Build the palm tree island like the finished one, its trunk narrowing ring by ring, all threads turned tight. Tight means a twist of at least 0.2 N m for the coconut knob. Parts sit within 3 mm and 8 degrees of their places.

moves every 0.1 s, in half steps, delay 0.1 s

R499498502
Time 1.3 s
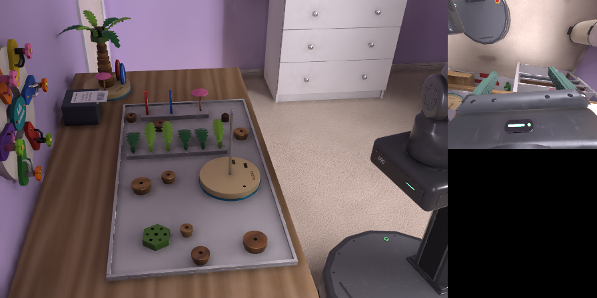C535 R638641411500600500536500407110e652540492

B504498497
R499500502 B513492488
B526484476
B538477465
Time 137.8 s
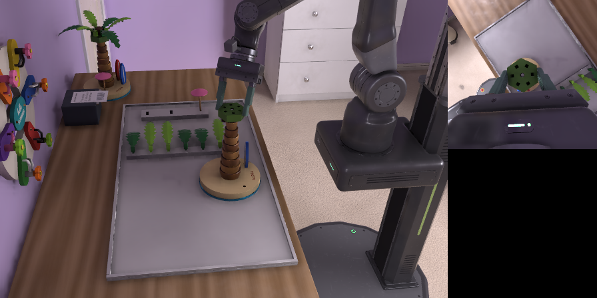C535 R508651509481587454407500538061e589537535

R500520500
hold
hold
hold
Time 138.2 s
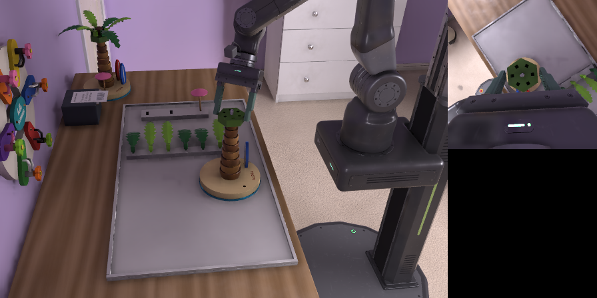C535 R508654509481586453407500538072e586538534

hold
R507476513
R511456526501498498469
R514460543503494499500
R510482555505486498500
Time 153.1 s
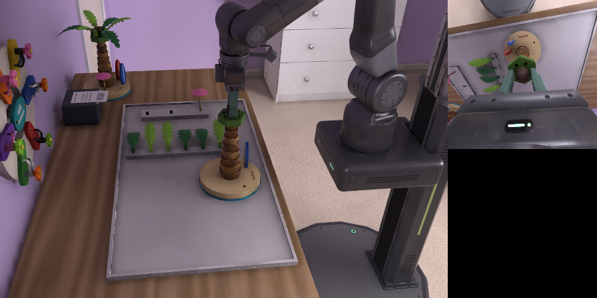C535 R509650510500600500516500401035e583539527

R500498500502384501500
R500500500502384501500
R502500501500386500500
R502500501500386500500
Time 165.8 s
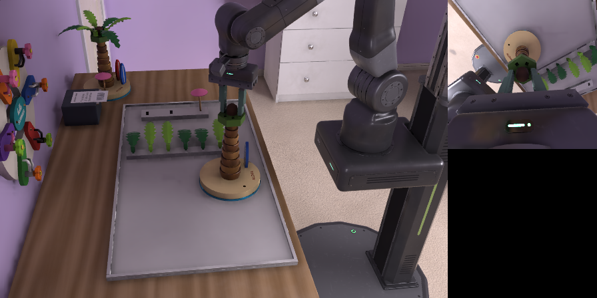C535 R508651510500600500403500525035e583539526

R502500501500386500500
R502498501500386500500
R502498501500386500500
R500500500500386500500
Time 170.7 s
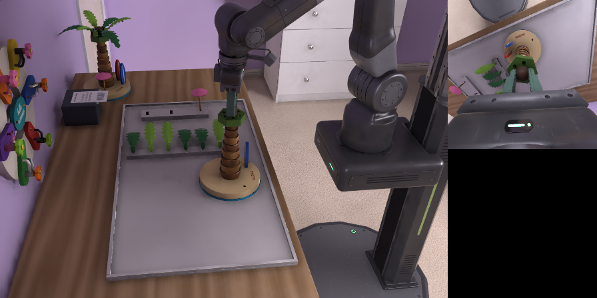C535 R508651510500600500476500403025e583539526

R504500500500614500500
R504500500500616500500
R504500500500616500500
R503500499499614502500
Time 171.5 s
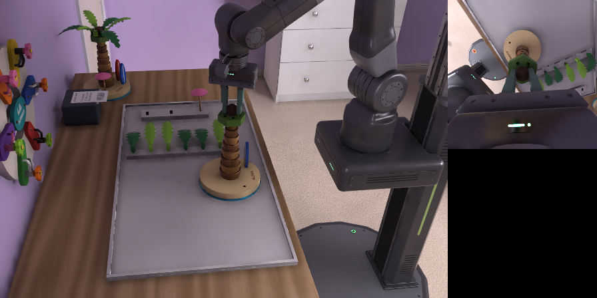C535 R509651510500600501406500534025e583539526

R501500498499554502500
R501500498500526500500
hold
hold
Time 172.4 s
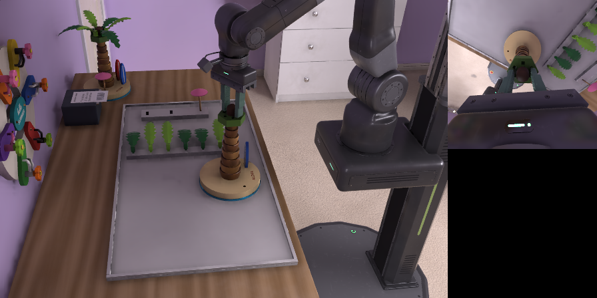C535 R509651510500600500428500569035e582539526

R502500501500384500500
R502500501500382500500
R502500501500382500500
R502498501500382500500
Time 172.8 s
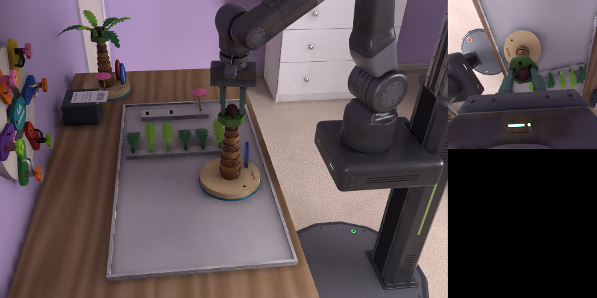C535 R509651510500600500400500492035e583539526

R500498500500382500500
R500498500500382500500
R502500501500382500500
R502500501500382500500
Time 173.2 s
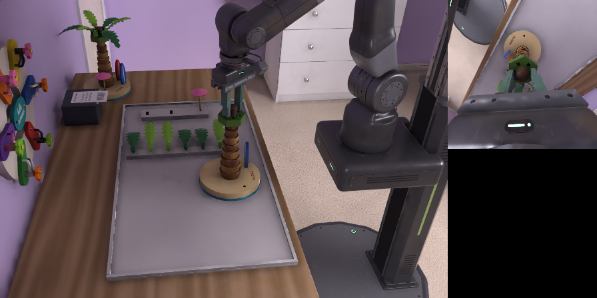C535 R509651510499600500441500419035e583539526

R502500501501382498500
R500500500501382498500
R500500500500382500500
R502498501500382500500
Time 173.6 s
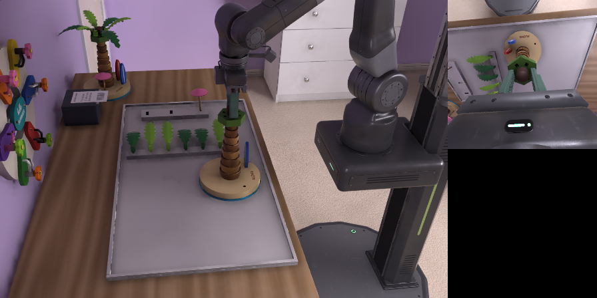C535 R508651510500600500524500403035e582539526

R502498501500382500500
R502498501500382500500
R502500501500382500500
R502500501500388500493
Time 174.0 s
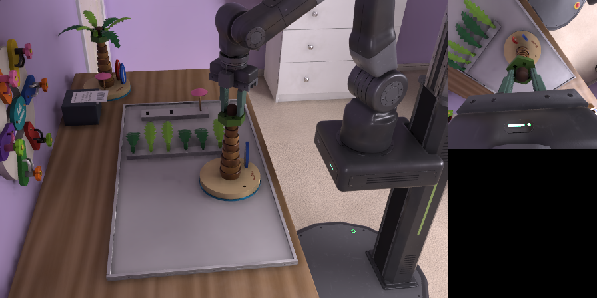C535 R509651510500600500589500455035e583539526

R500500500500416500500
R500498500500448500493
R502498501500474500500
R502498501500492500493
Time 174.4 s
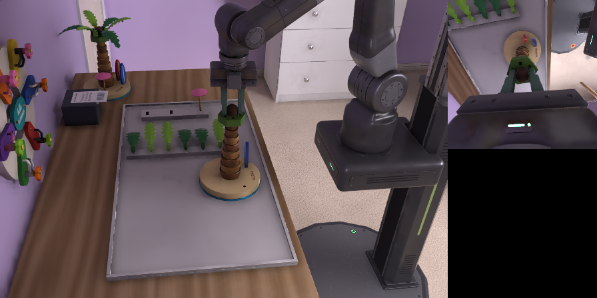C535 R508651510500600500600500508028e583539526

hold
R502500501500500500493
hold
R502500501500500500493
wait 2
R502500501500546500500
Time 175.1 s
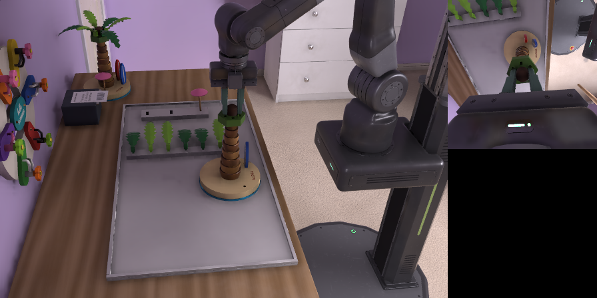C535 R508651510500600500600500510025e582539526

R502500501500592500500
R502500501500612500500
R502500501500612500500
R502500501500612500500
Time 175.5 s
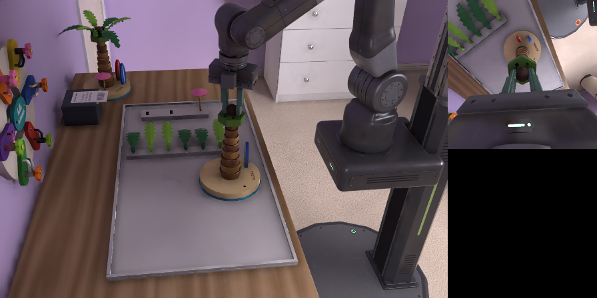C535 R508651510500600500591500458025e583539526

R502500501500614500500
R502500501500614500500
R502500501500612500500
R502500501500612500500
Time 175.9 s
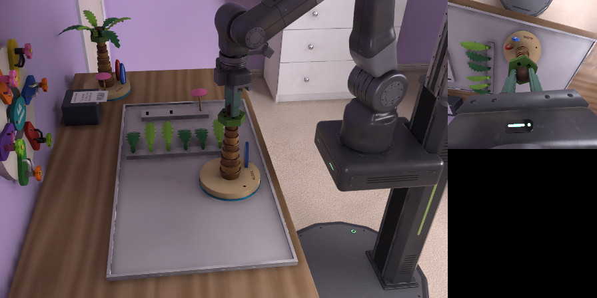C535 R508651510500600500530500405025e582539526

R502500501500614500500
R502500501500614500500
R502500501500612500500
R502500501500612500500
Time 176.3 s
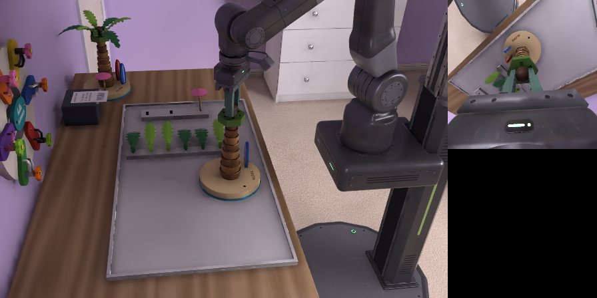C535 R508651510500600500450500413025e583539526

R502500501500612500500
R502500501500612500500
R502500501500614500500
R502500501500614500500
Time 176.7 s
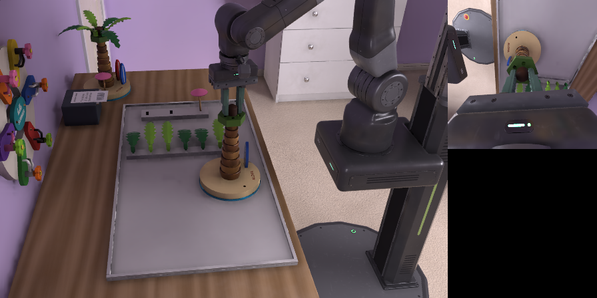C535 R508651510500600500403500477025e583539526

R502500501500608500510
R502500501500584500500
R502500501500556500500
R502498501500528500500
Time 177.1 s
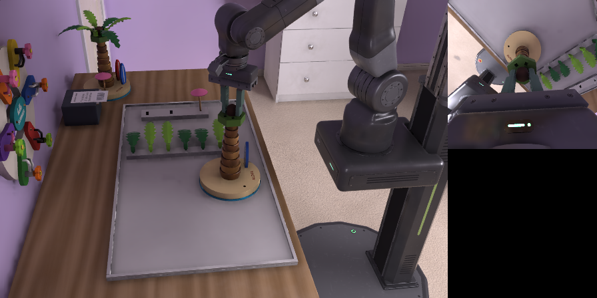C535 R508651510500600500412500548027e582539526

R502498501
hold
hold
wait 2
R502500501500458500500
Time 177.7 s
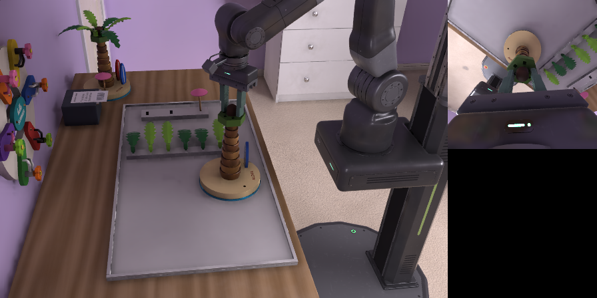C535 R509651510500600500419500559035e583539526

R502500501500414500500
R502500501500396500500
R500498500500396500500
R500498500500396500500
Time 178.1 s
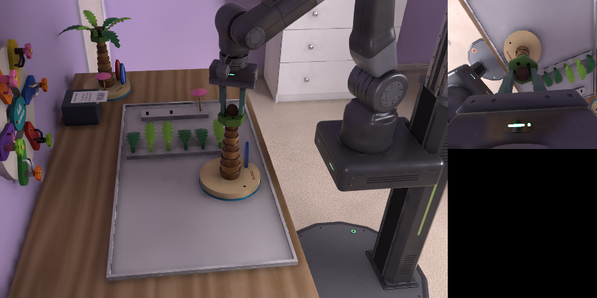C535 R509651510500600500401500513035e583539526

R502500501500396500500
R502500501500396500500
R502498501500400500493
R502498501500422500500
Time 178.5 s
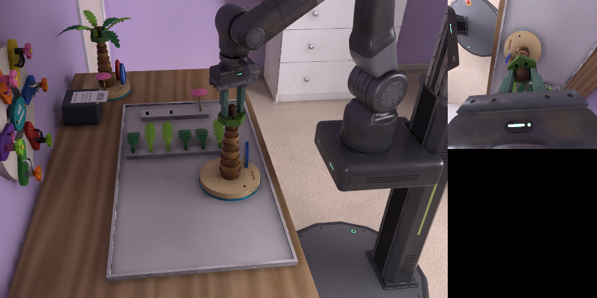C535 R509651510500600500419500441035e583539526

R502500501500450500493
R500500500500476500500
R500500500500492500500
R502498501500498500493
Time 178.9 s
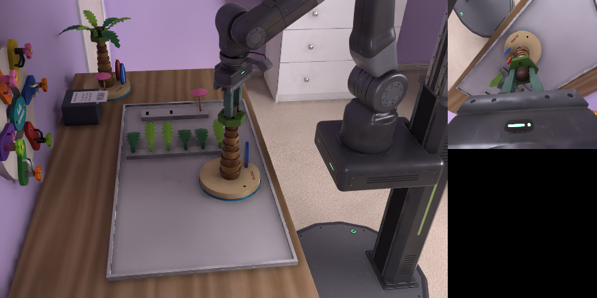C535 R509651510500600500450500414028e583539526

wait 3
R502498501500500500493
hold
hold
R502498501500544500500
R502498501500588500500
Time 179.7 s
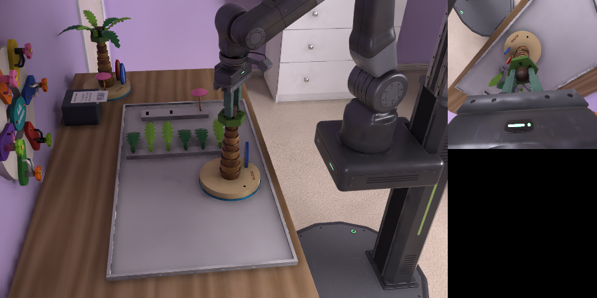C535 R508651510500600500450500413026e582539526

R502498501500608500500
R502500501500610500500
R501500503499610502500
R502500501500602500500
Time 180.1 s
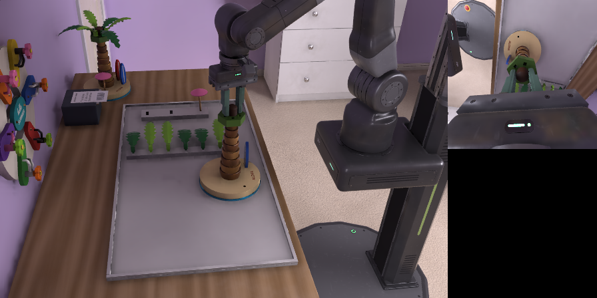C535 R508651510500600500406500465027e582539526

R502498501500566500500
hold
R502498501500506500500
hold
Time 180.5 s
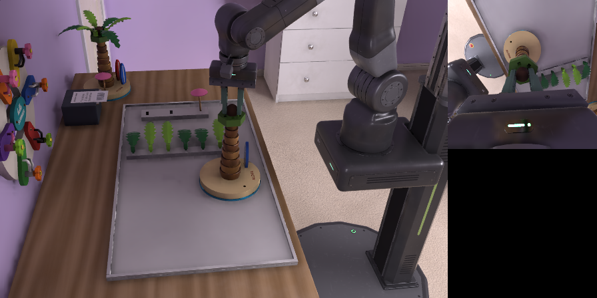C535 R508651510500600500401500513026e583539526

hold
R502498501500500500512
hold
R502500501
hold
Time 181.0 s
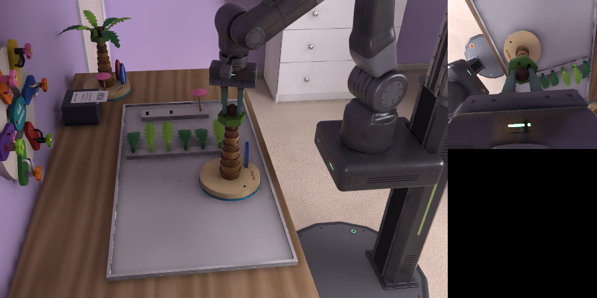C535 R508651510500600500401500513029e582539526

hold
hold
R502474501
R503452504
R502454513497504501500
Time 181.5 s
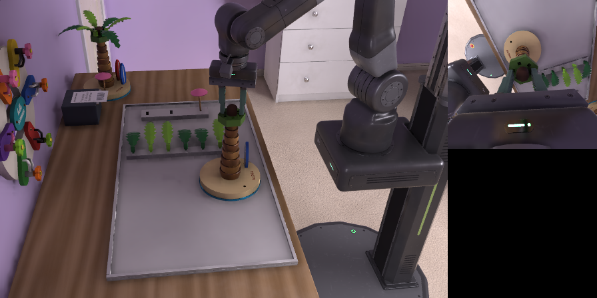C535 R508649510500600500401500514038e583539527

R501472528493510501485
R500496552487516502500
R500518574482522504500
R498536589474532507500
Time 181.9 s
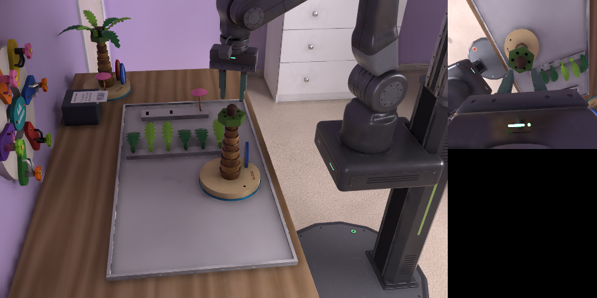C535 R509643516499600495402500520038e588538531

R496546602469540511500
R495552605468544515500
R493554605467546519500
R488556604468548522500
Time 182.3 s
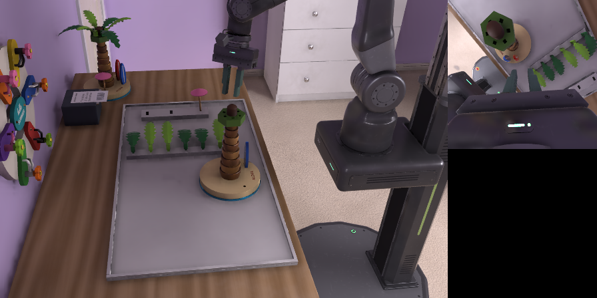C535 R508652536487596475411500546023e586538537

R487556606468550526500
R487558606471552530500
R486556608474552532500
R485556607476550533500
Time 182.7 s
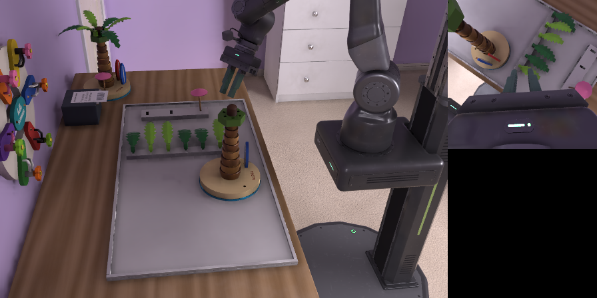C535 R505665559459583463433500575023e577541550

R482558608480548535500
R481560610484546535500
R481558610489544535500
R479556600493538530500
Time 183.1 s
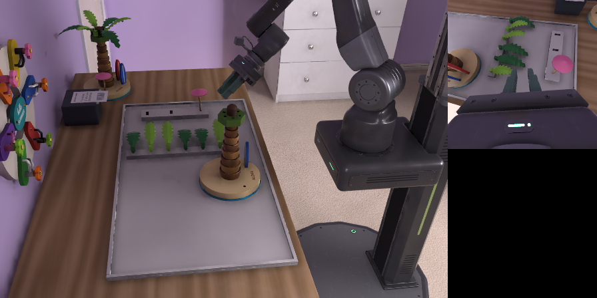C535 R502678582429564472464501593023e566551575

R478552585496530525500
R478538556497520519500
R482522529499512511500
R489508508500506504500
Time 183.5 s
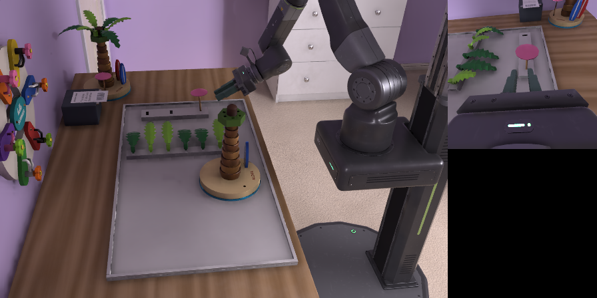C535 R497689601414549488486500599023e560567597

hold
hold
hold
hold
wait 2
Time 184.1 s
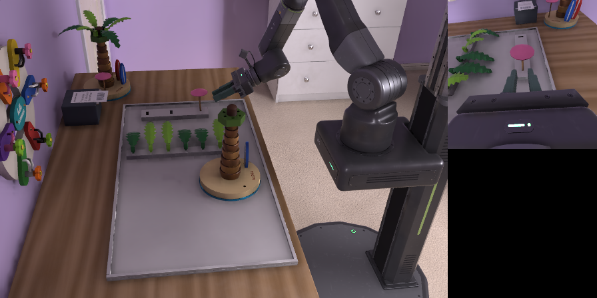C535 R496690602412547490489500599023e559569599

R500498496
hold
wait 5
R483506498495498497500
R465516498492498494500
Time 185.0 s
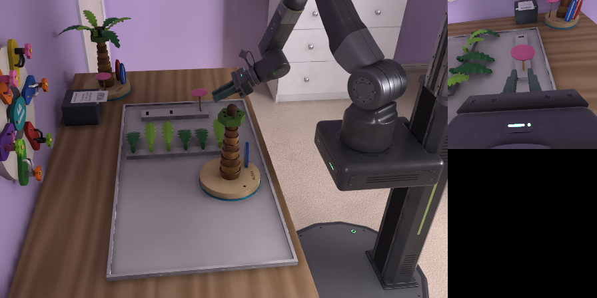C535 R496690602412547490488500599023e559569599

R453522496493498492500
R455524492496498495500
R463520494
R473514495
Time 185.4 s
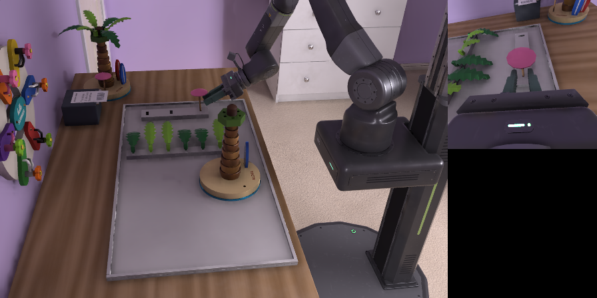C535 R487694601415550486487506599023e553572597

R487506495
hold
hold
R503498499500500500478
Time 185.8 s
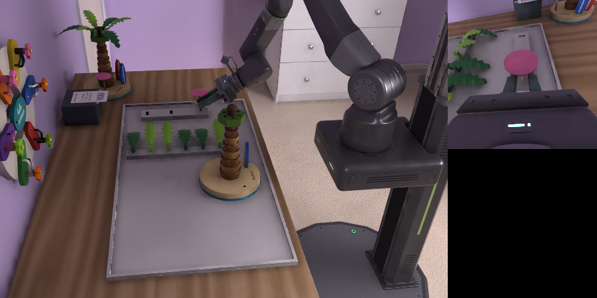C535 R483696600415550486487506599023e550574597

hold
R500498500
hold
hold
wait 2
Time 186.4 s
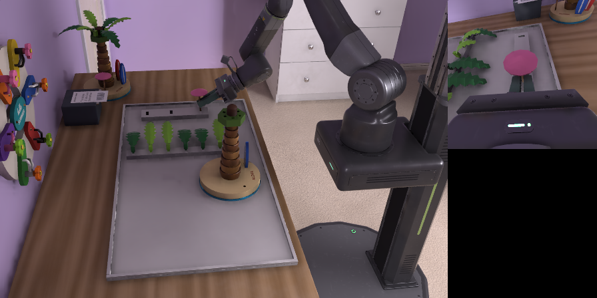C535 R483696601415550486487506599005e550574597

hold
R502476496
R502450496500498500500
R509434491500480500500
R521430486500462500500
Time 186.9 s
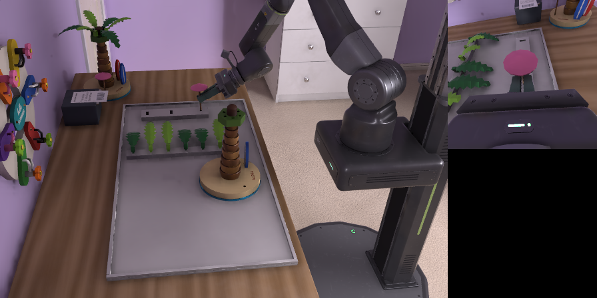C535 R483690600415550484485506599005e552570595

R541436481500442500500
R561444473502428501500
R572454470500422500500
R575460469499420502500
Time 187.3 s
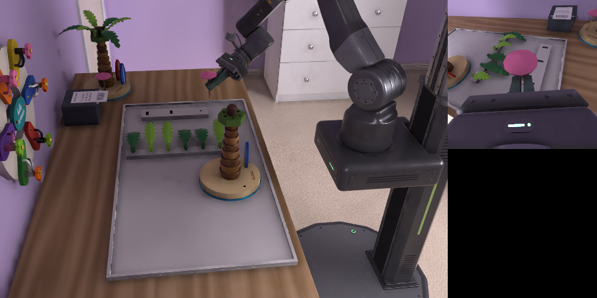C535 R493677596430550450444505583005e558563591

R575468469499420502500
R575474469499420502500
R576476467499420502500
R575478469497420501500
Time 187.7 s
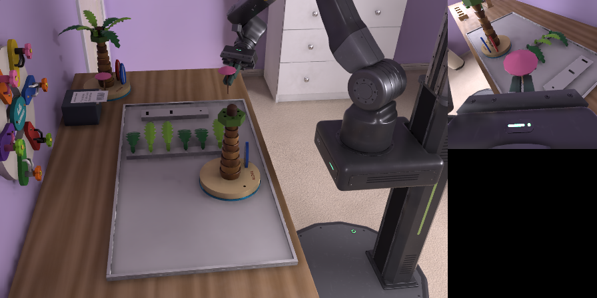C535 R508671590468550419408505539005e557564591

R574480471497420501500
R571482472497420501500
R570482473497420501500
R568484474498420499500
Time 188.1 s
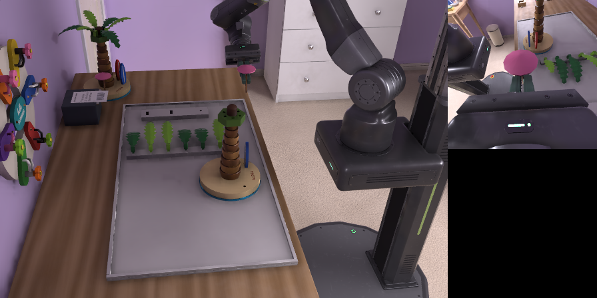C535 R524667584517549414402504483005e551566587

R565486475498420499500
R563486474497420501500
R560488475497420501500
R558488476498420499500
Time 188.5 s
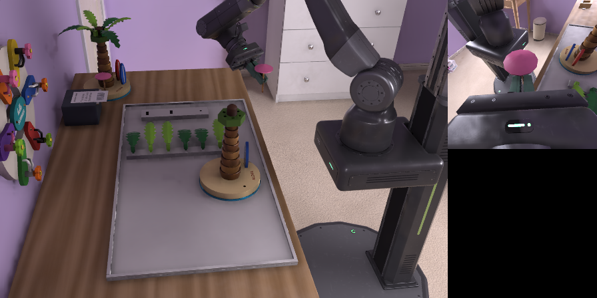C535 R537664579561548437427504432005e544564576

R554490474498420499500
R550490474498422499500
R545492474498422499500
R542492472500422500500
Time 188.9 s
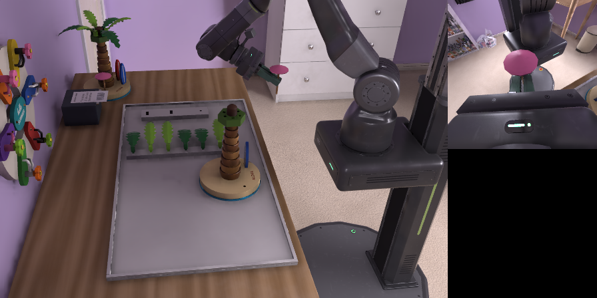C535 R548662574586547481476504403005e542560558

R535494468500422500500
R529494466498422499500
R522496462498424499500
R517498459500424500500
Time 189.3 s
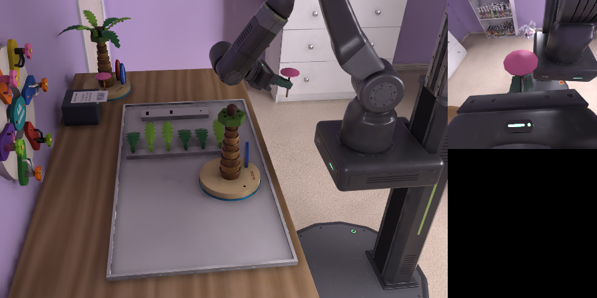C535 R554661568583546531534503406005e547554538

R510500455500424500500
R504500450501424498500
R496502446501424498500
R489506443500424500500
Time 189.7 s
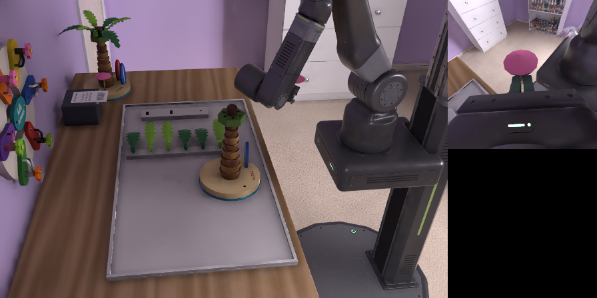C535 R555661558553545572579503439005e558550518

R482508439498424499500
R475508435499422497500
R465512428501422498500
R458516420500428500500
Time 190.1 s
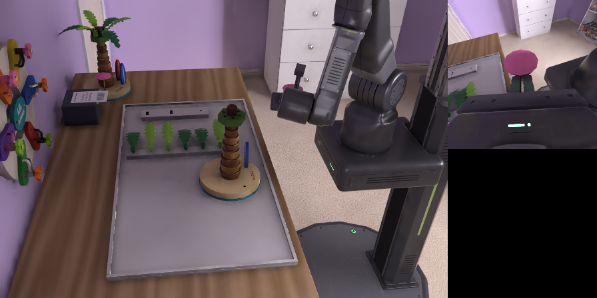C535 R551662544506545589600502493005e571549501

R451522409500446500500
R445528402500464500500
R437534400500482500500
R431538403
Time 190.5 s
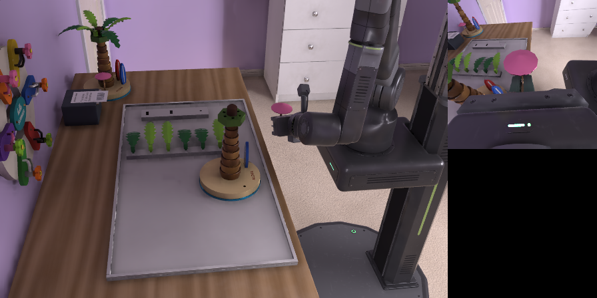C535 R540667524474544586596501528005e577553487

R426546407
R427554415
R433564429
R444568448
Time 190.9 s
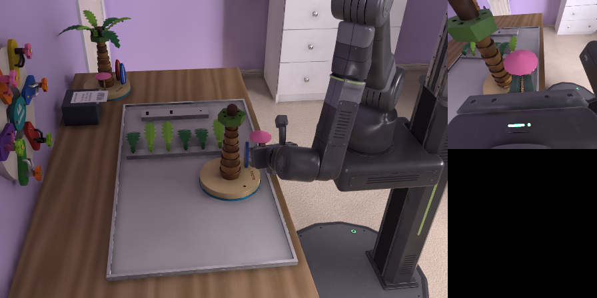C535 R525678504474544586596501529005e568565475

R464556470
R484540487
R496520498
hold
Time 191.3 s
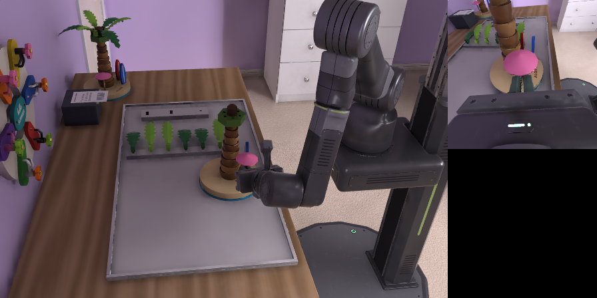C535 R518689498473544586596501529005e560577467

hold
hold
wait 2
R502498505
hold
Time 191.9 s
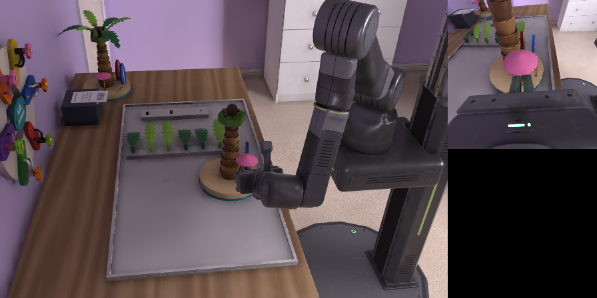C535 R518689498473544586596502529005e559578466

hold
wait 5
R500500500498500499500
R500504500
R499506502
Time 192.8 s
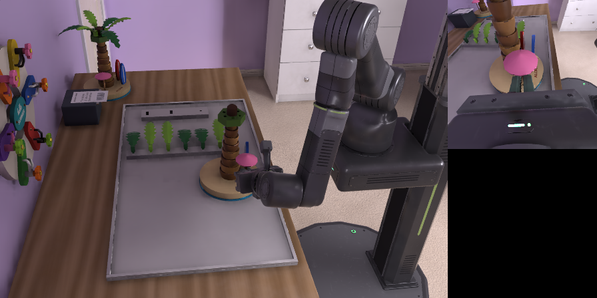C535 R518689499474545585596501529005e559578467

R501508503
R502508501
R502510501
R501510503
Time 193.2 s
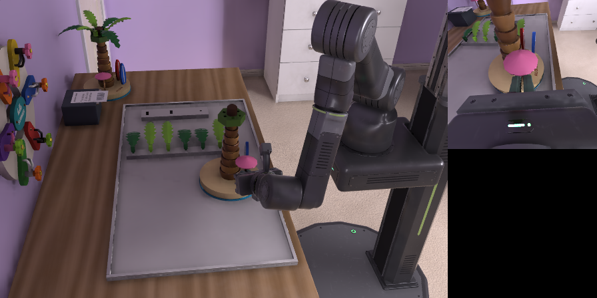C535 R518691498474545585596501529005e559579466

R501508503
R502508501
R502506501
hold
